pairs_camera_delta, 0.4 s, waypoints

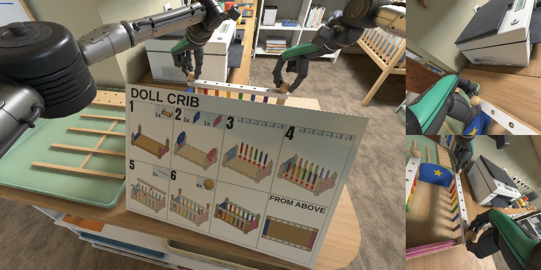R 241 -144 544, 3 71 70, -58 -56 59, 20, tips 15 29 124, 24 64 125, 6 64 125, -10 40 60, -21 39 54. L -33 -201 612, 4 69 72, 61 55 -57, 21, tips 16 -29 124, 24 -65 125, 6 -66 125, -10 -40 61, -21 -40 55. Base. Head 11 34. Camera 454, -4 -70 -71

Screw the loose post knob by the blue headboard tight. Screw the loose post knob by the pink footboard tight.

R: position x=+0 y=+0 z=+0 rotation rx=+0.9 ry=+29.2 rz=+28.7 grip=-15 thumb thumb_x=+2 thumb_y=+15 thumb_z=-4 index index_x=-1 index_y=-6 index_z=-2 middle middle_x=+0 middle_y=-6 middle_z=-2 ring ring_x=+0 ring_y=+1 ring_z=-3 little little_x=+0 little_y=+1 little_z=-2 | L: position x=-1 y=-1 z=+0 rotation rx=+1.5 ry=+28.4 rz=+29.2 grip=-16 thumb thumb_x=+0 thumb_y=-14 thumb_z=-4 index index_x=-1 index_y=+7 index_z=-2 middle middle_x=+0 middle_y=+9 middle_z=-3 ring ring_x=+0 ring_y=-1 ring_z=-4 little little_x=+0 little_y=-1 little_z=-3 | base forward=+0 left=+0 turn_left=+0.0
